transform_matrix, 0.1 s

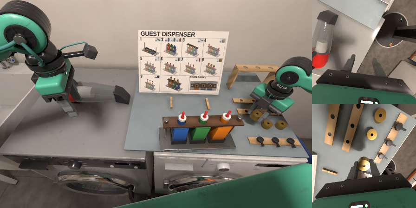R 389 -476 100, 0 0 -100, -94 -33 0, 33. L 442 158 252, 0 0 -100, -100 -3 0, 54. Base. Camera 129 -17 569, 64 -13 -76, -20 -98 0
right matrix: 0.332 -0.943 0.000 0.389 -0.943 -0.332 -0.001 -0.476 0.001 0.001 -1.000 0.100; gripper: 0.033
left matrix: 0.026 -1.000 0.000 0.442 -1.000 -0.026 0.004 0.158 -0.004 0.000 -1.000 0.252; gripper: 0.054
base: 0.000 0.000 0.000

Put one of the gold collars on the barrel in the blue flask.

right matrix: 0.528 -0.849 -0.010 0.391 -0.849 -0.528 0.001 -0.440 -0.006 0.008 -1.000 0.142; gripper: 0.024
left matrix: 0.026 -1.000 -0.001 0.443 -1.000 -0.026 0.003 0.158 -0.004 0.000 -1.000 0.251
